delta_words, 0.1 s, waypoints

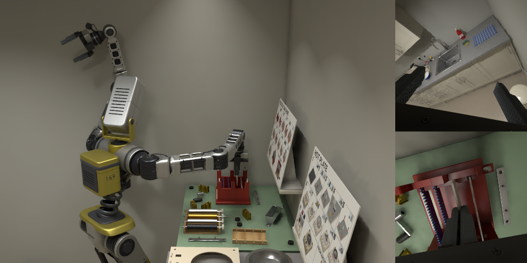R 194 817 1961, 0 100 9, 100 1 -5, 2. L -602 182 1932, -89 42 -20, 21 75 63, 110. Base. Camera 1806, 0 29 96, 100 1 0

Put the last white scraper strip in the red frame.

R down 9 near 2 tipaway 0 close 2 L cw 1 B500500500
